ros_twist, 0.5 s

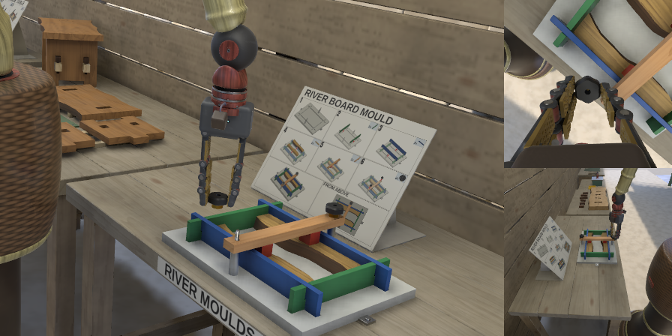R 334 -414 997, 0 1 -100, 66 -75 -1, 37. Base. Camera -473 -1311 1464, 67 67 -32, 73 -67 10

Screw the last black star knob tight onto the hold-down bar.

twist: {linear: {x: -0.015, y: -0.126, z: -0.014}, angular: {x: -0.01, y: 0.00, z: 0.46}}
gripper: {position: 0.026}
cmd_vel: {linear: {x: 0.000, y: 0.000}, angular: {z: 0.000}}
